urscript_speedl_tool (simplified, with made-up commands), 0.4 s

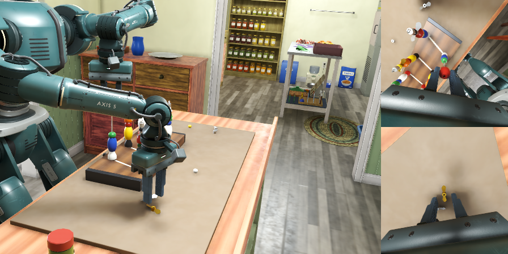R -61 452 787, 0 100 0, -57 0 -82, 34. L -204 296 1000, 0 100 0, -100 0 -5, 24. Base. Camera 508, 2 33 94, 100 -6 0

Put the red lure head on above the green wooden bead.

right: speedl(in_tool([0.000, 0.000, 0.000, 0.00, 0.00, 0.00]), a=5)
right: rq_move(177)
left: speedl(in_tool([0.001, -0.002, 0.006, 0.00, 0.00, 0.00]), a=5)
left: rq_move(255)
set_base([0.000, 0.000, 0.000])
